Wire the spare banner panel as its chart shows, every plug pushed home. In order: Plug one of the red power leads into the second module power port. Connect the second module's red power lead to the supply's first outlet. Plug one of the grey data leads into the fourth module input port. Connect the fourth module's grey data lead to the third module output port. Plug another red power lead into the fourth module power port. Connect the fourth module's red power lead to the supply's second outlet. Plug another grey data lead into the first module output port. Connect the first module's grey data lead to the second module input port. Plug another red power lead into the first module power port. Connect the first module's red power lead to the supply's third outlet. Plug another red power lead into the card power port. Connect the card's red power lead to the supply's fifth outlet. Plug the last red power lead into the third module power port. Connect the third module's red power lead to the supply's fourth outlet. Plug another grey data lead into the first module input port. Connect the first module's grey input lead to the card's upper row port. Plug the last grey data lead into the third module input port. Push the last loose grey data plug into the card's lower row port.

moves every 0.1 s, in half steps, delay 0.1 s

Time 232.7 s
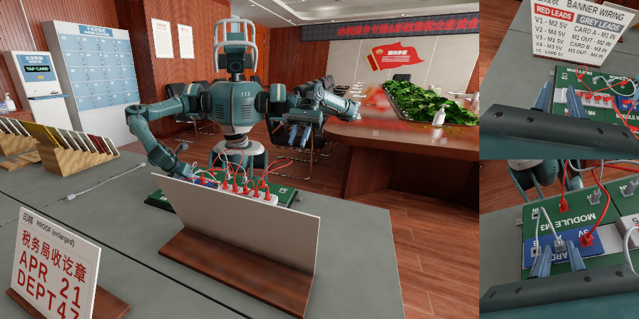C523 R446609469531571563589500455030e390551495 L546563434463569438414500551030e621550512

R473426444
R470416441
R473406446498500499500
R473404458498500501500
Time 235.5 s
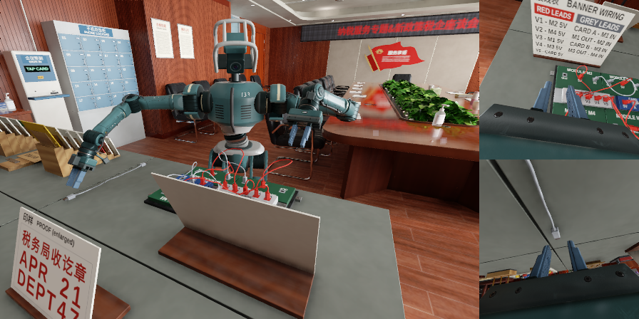C523 R325616458472577443589500455033e359547557 L546563434463569438414500551030e621550512

hold
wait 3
R497506497495502503500
R494516492489506507500
R491528489484508510500
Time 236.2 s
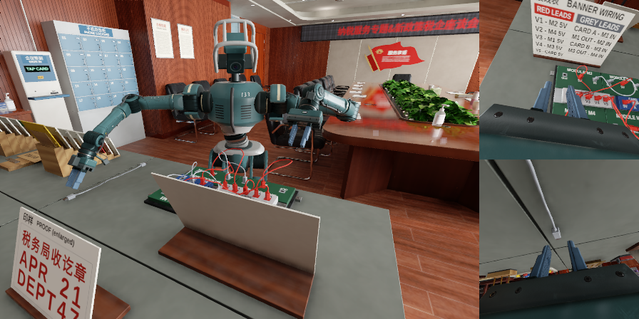C523 R325617458470576442589500454033e359548557 L546563434463569438414500551030e621550512

R491532487480508511500
R493532489483506509500
R498528493490504505500
R499520496495502503500
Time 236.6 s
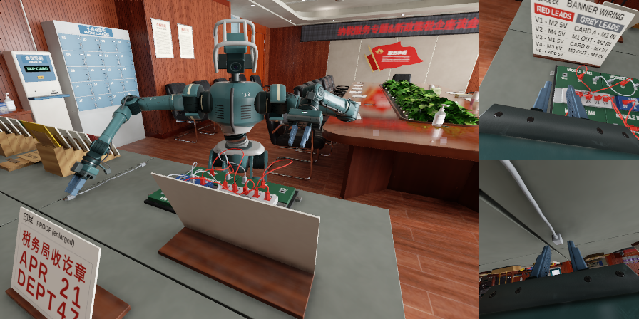C523 R323624455462566435586500450033e359549553 L546563434463569438414500551030e621550512

R500512500
hold
hold
hold
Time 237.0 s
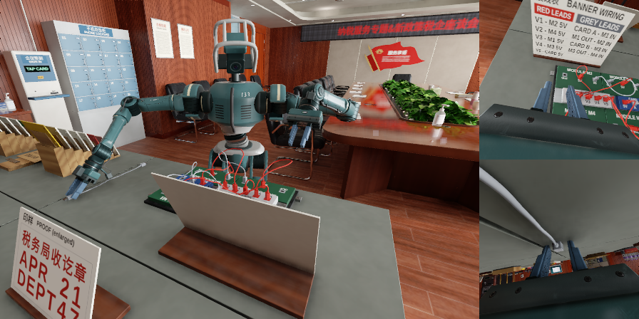C523 R323626455461565435586500449033e359550553 L546563434463569438414500551030e621550512

R498500499500500500467
hold
R500500500
hold
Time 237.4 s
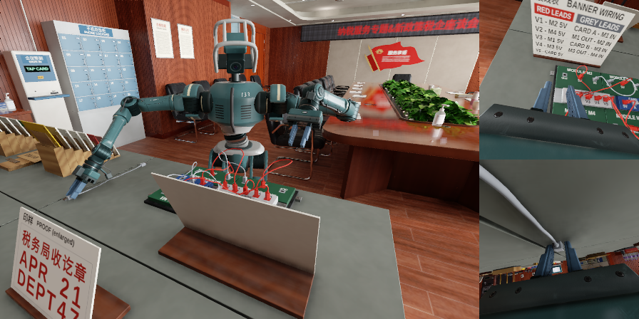C523 R323626455461565435586500449015e359550553 L546563434463569438414500551030e621550512

hold
hold
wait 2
R500492500
R502482501
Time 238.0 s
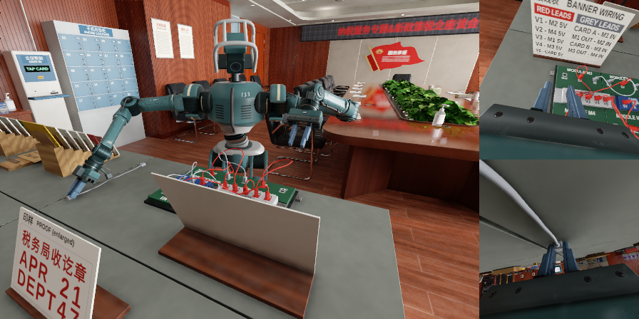C523 R323625455461565435586500449015e359550553 L546563434463569438414500551030e621550512

R510464503505500497500
R519450508510500495500
R536436513517500493500
R549430519522500490500
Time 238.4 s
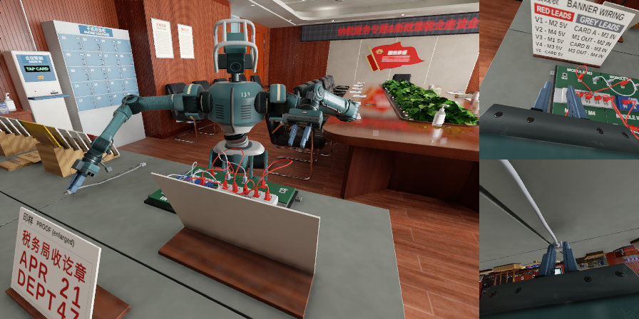C523 R327616457463570439586501449015e359548558 L546563434463569438414500551030e621550512

R559424520525498487500
R562424523526498485500
R566424524525500487500
R568426525525500487500
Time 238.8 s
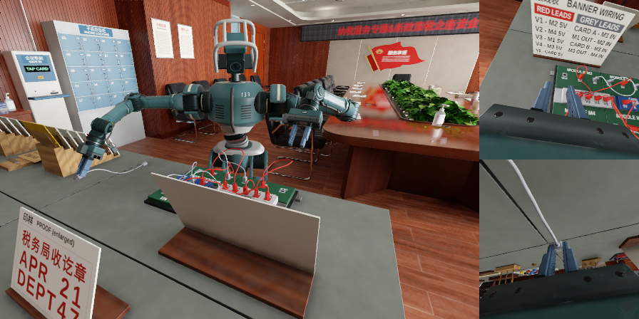C523 R340600462471583452587502450015e359546563 L546563434463569438414500551030e621550512

R571432528527500487500
R577438530527500485500
R582446531527500485500
R588452533529500486500
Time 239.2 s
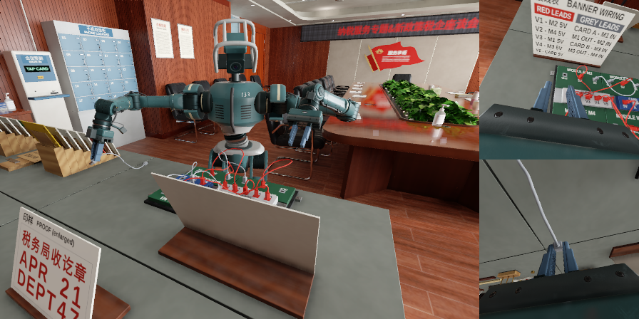C523 R356587468480593469587502451015e359545559 L546563434463569438414500551030e621550512

R594462535530500484500e500478465 Le501500498
R596472535530500484500e503476463
R600482536530500484500e503476461
R602492537532500485500
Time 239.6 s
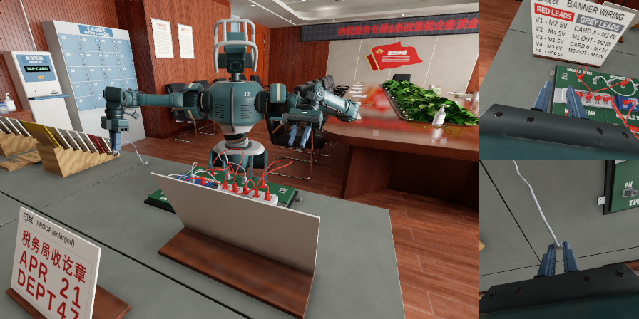C523 R376580476491599489588503453015e359541552 L546563434463570438414500551030e621551512

R604500538530502484500
R603506540531502482500
R605508540532500483500
R604506538531500482500
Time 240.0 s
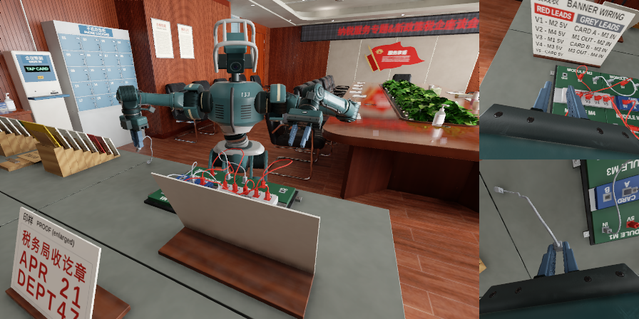C523 R400581485504599514589503454015e360537543 L546563434463569438414500551030e621551512

R604506538531500482500
R603506540531500482500e516484448
R603506540531500482500
R604502538531502482500
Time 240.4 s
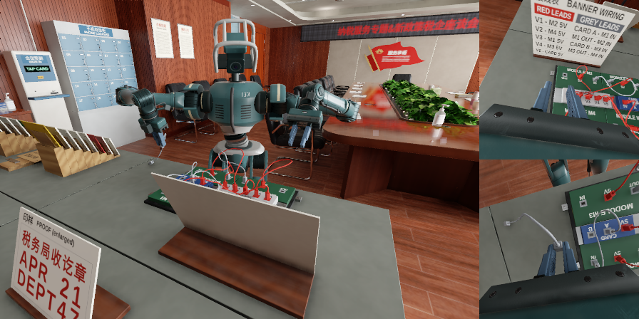C523 R419582493514593533589502455015e363535533 L546563434463569438414500551030e621551512

R604502538531502482500
R602506537529500481500
R593516532526500483500
R577528528524502484500e522512454
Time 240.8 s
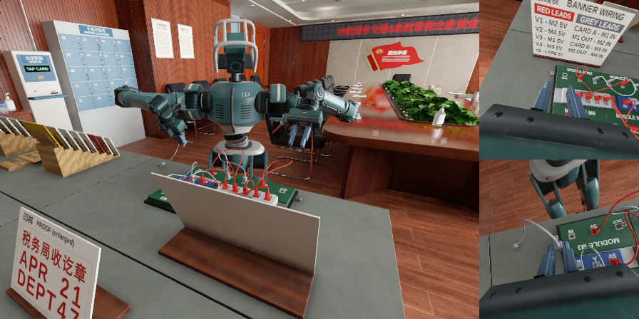C523 R441584501526581553590501456015e368536521 L546563434463569438414500551030e621551512

R555550519516502488500
R534572512509500492500
R515588505503500497500
R504592501
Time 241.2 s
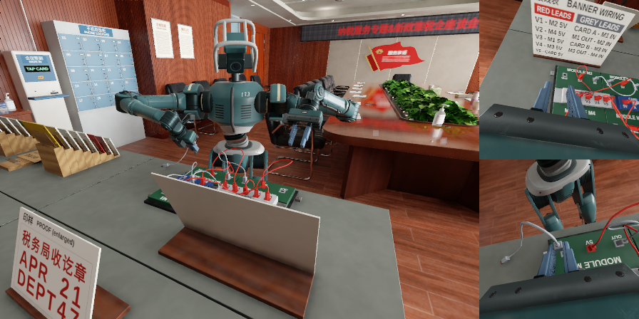C523 R448599504530576558590499455015e371542515 L546563434463569438414500551030e621551512

R498580499e505528489
R498568499e507518490
R498546499e504514495
R500526500
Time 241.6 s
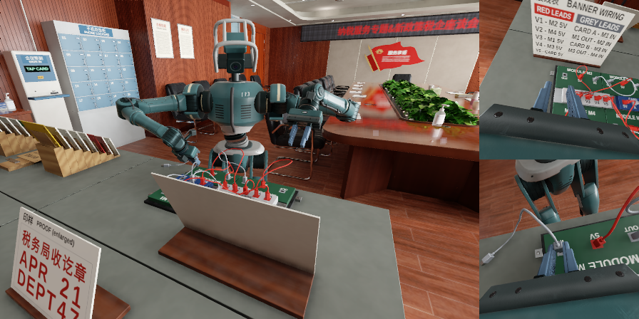C523 R447611504530576558589499455014e372547513 L546563434463570438414500551030e621551512

hold
R500502500
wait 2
R500500500504500499500
R500504500509500497500
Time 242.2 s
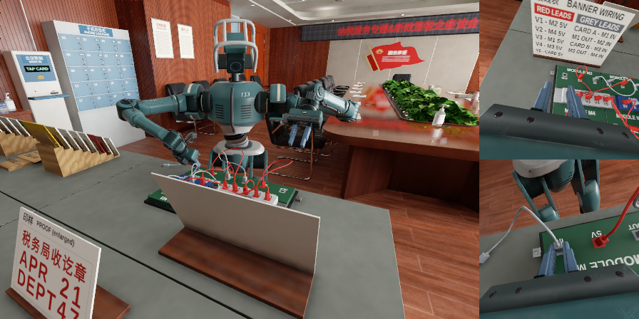C523 R447612504530576558589499455014e373548512 L546563434463569438414500551030e621551512

R500508500510502495500
R500510500
R500510500502500501500
R500512500
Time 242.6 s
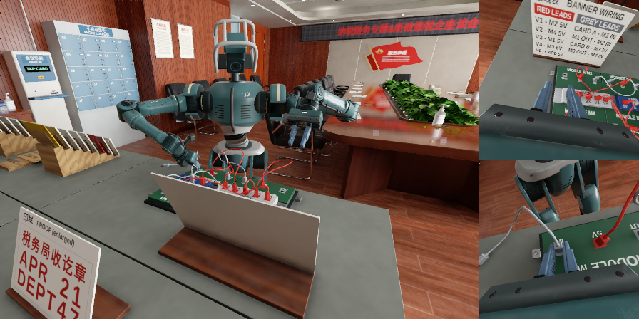C523 R447614504532572561589499455014e373550512 L546563434463569438414500551030e621551512

R500512500
R500512500
R498514499
R498516499
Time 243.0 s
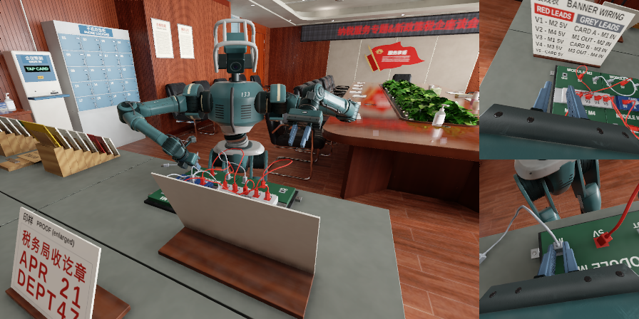C523 R448616504531572562589500455014e374551511 L546563434463569438414500551030e621551512

R498516499
R498520499
R500522500
R500522500
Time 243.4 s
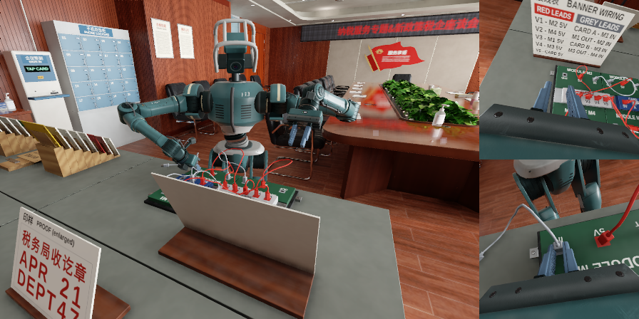C523 R448618504532571563589500455015e374552511 L546563434463569438414500551030e621551512

R500522500
hold
hold
R500512500
R500502500498502501515
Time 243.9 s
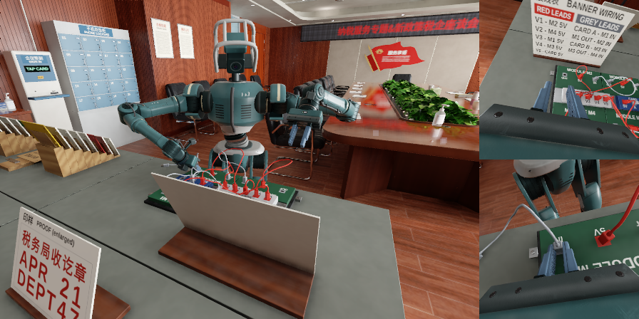C523 R448618504531571563590500455014e374552511 L546563434463569438414500551030e621551512

hold
R499498502
hold
R499498498
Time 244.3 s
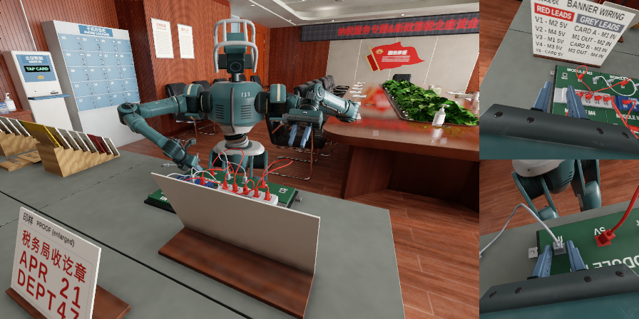C523 R448618504532572562589500455029e374552511 L546563434463569438414500551030e621551512

R496492493
R494480486
R487464473
R481446459e501472496
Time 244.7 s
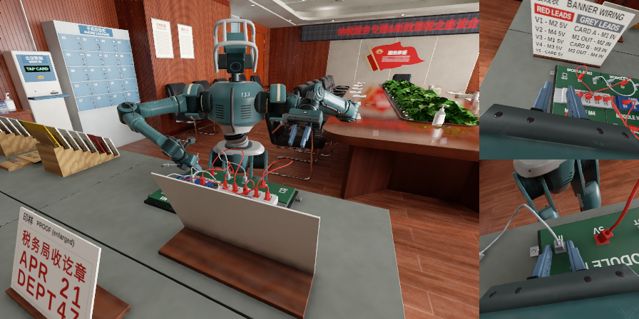C523 R447615502532572562589500455029e373550511 L546563434463569438414500551030e621551512

R474430446e502464494
R470418441e504462495
R471406445e506460494
R477400453
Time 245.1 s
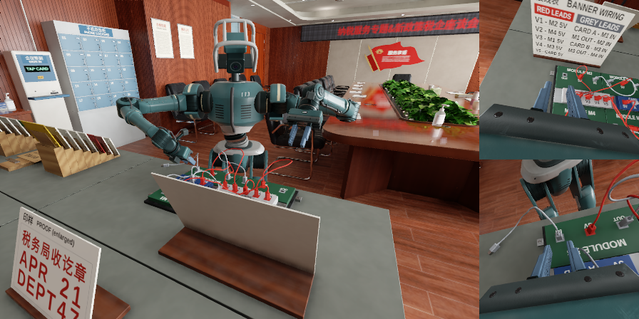C523 R441600491532572562589500454029e374542511 L546563434463569438414500551030e621551512

R484394464
R487392473
R491398483
R493410488e509460498
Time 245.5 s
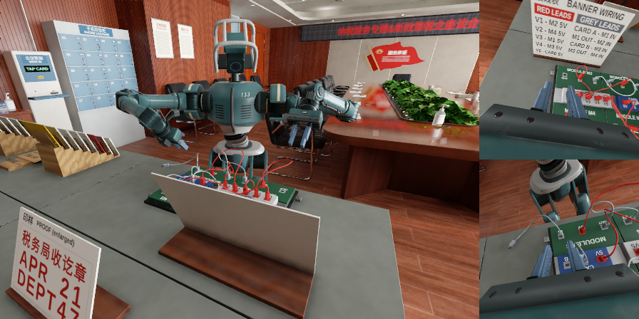C523 R437575483532572561589500455029e375534510 L546563434463569438414500551030e621551512

R497434491
R498456493
R499480498
hold
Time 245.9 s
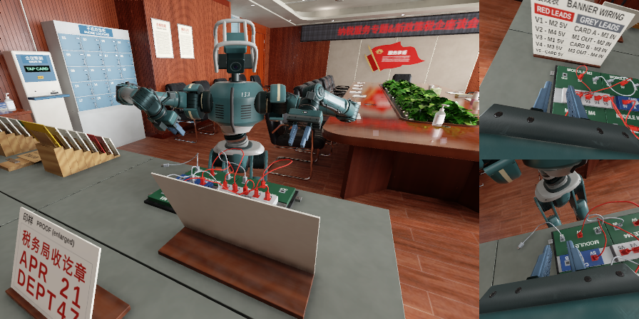C523 R437565482532572562589500455029e377530510 L546563434463569438414500551030e621551512

R500500500
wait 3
R500502500
hold
R500502500
hold
hold
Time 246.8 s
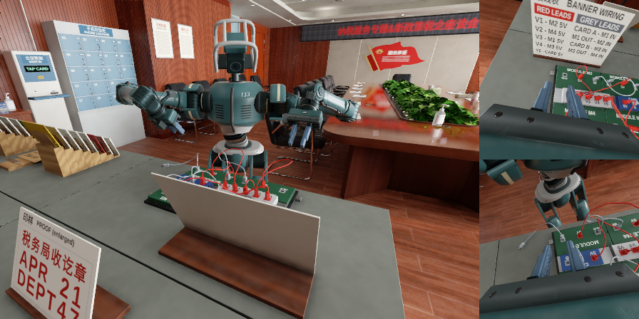C523 R437565482532572562589500455029e377530510 L546563434463569438414500551030e621551512

hold
B497499500
B488496500
B476492500
B463488500
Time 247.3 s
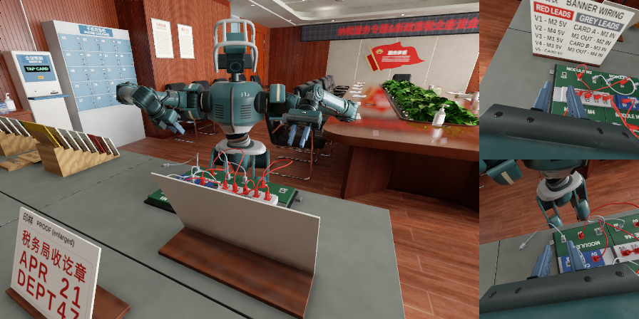C523 R435565488531572562589500455029e376530514 L545563440463570438414499551030e620551517

B452485500
B445483500
B440481500
B438480500
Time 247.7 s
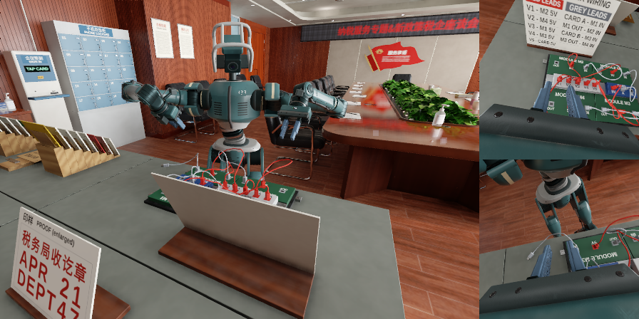C523 R432565509531572562589500455029e371530537 L541563461463569438414500551030e616551539

B439480500
B444482500
B451485500
B460488500
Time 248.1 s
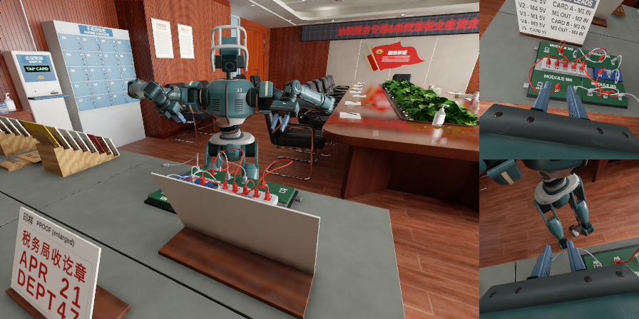C523 R427565534532572562589500455029e367530562 L536563486463569438414500551030e611551564

B472491500
B484495500
hold
hold
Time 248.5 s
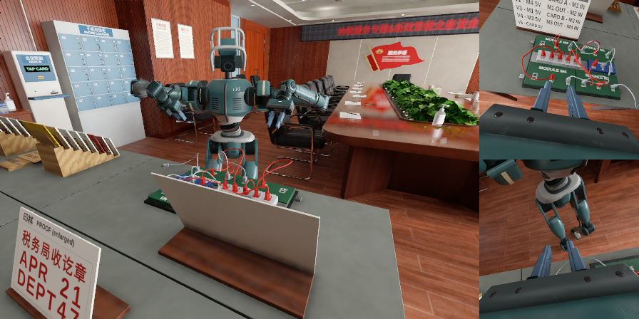C523 R425564543532572562589500455029e365530570 L534563495463569438414500551030e610551572

hold
hold
hold
hold
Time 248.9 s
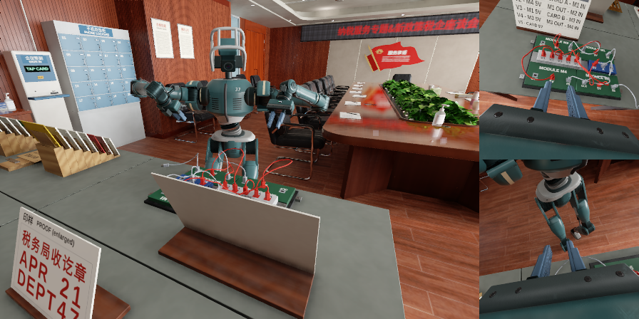C523 R425565542532572562589500455029e365530570 L535563494463569438414500551030e610551572

hold
R494512498496502507503
R488526498491506516500
R478548496483512528500
R469566493477518541500
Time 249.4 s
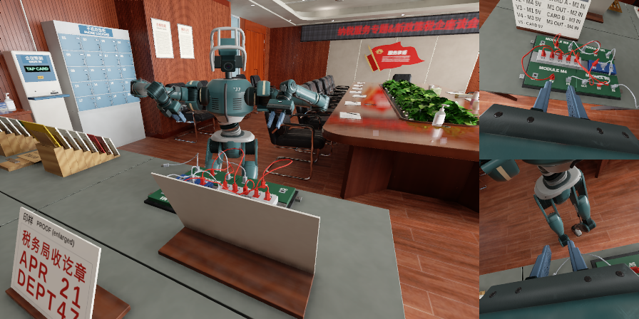C523 R423570542526579556587507451032e364530572 L535563494463569438414500551030e610551572

R461582492470524550500
R457590491463528552500e484494526
R455592490459530552500
R455590489456532549500
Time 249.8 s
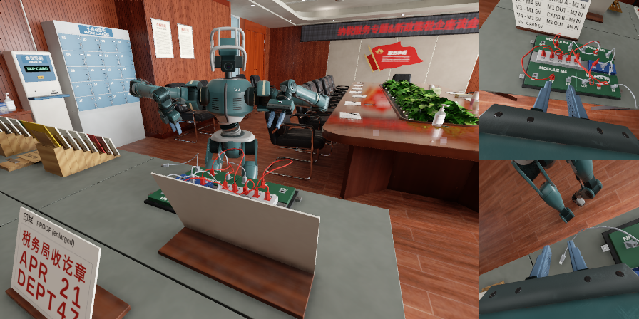C523 R415586540506594534572520434033e361529576 L535563494463569438414500551030e610551572

R455590489454532547500
R453588488452532542500
R459578490452528536500
R465566491455524530500
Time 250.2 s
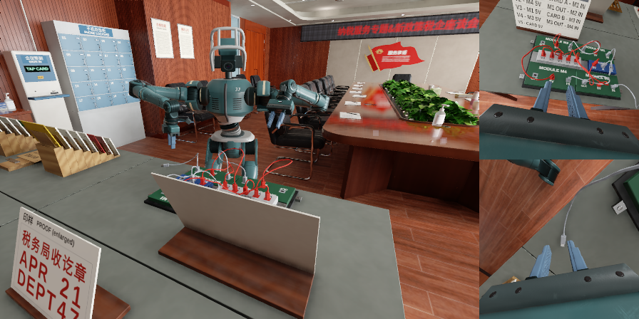C523 R406604538479598504549514414032e359533579 L535563494463569438414500551030e610551572

R475548492466518521500
R483528493478512512500e504508493
R491514495488506507500
hold
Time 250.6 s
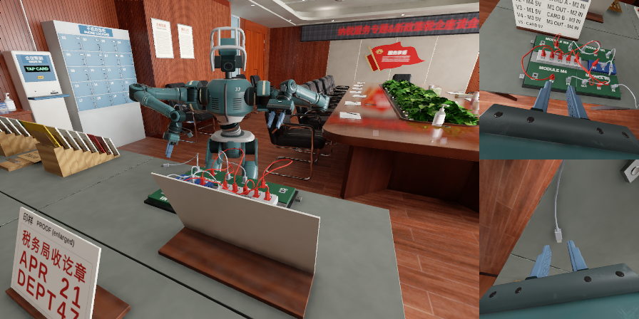C523 R401613536466593487537500407032e359535577 L535563494463569438414500551030e610551572

hold
hold
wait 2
R499498498
hold
